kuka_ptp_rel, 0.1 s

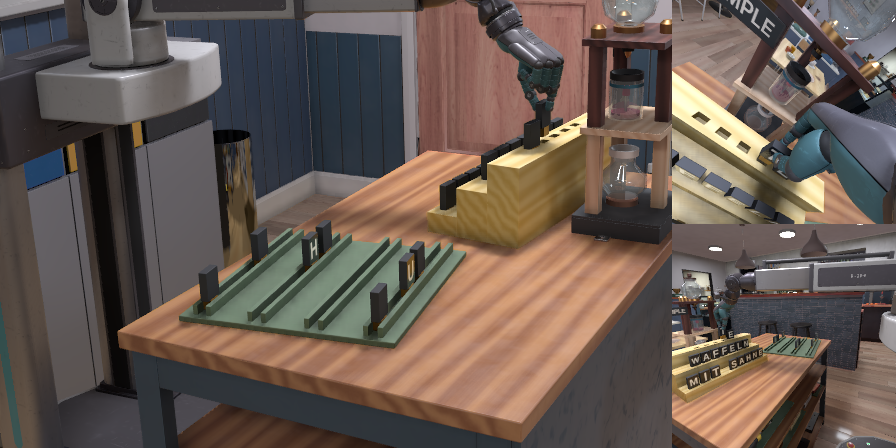R joints -10 90 184 -16 -56 27, 817 115 206, 1 0 -100, 98 -20 1, 0, tips 15 39 122, 16 62 122, 7 32 70, -8 29 64, -17 31 57. Torso joints 700. Camera 1322 -1745 664, -42 85 -33, 90 42 -5

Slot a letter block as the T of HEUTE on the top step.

SET_thumb({thumb_x 1.0, thumb_y -0.5, thumb_z -0.4})
